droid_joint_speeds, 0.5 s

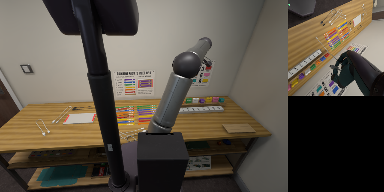R joints 59 21 31 69 13 74 -145, 536 -283 472, 59 -43 -69, -1 85 -53, 2, tips 18 35 107, 18 58 108, 7 45 63, -10 43 56, -22 42 51. Torso joints 722. Base. Camera -348 49 823, 85 0 -52, 0 -100 0

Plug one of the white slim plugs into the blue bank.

[-0.13, -0.62, 0.04, 0.42, -0.36, 0.01, 0.06, 1.00, 0.000, 0.000, 0.000, 0.000, 0.000, 0.000, 0.000, 0.000, 0.000, 0.000, 0.000, 0.000, 0.000, 0.000, 0.000, 0.000, 0.000, 0.000, 0.000]
